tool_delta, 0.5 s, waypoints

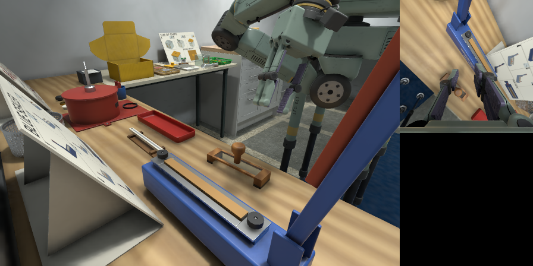R 136 128 382, -34 89 -32, -92 -38 -8, 34. Base. Camera 1161, 0 46 89, 100 0 0

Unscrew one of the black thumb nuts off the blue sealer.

R491550563493512601500 B500500500
